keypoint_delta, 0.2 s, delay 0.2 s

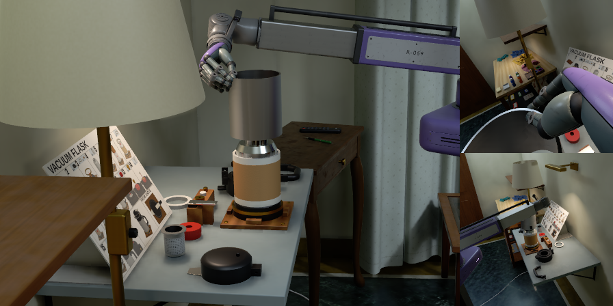R -11 322 1724, 52 57 -64, -78 0 -63, 0, tips 15 41 121, 21 54 121, 6 53 123, -12 49 119, -28 52 106. Base. Camera 694, -1 28 96, 100 4 0

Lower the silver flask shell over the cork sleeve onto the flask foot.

R499538499502501503502501503t506542468i498474486m499485491r501491496 B500500500
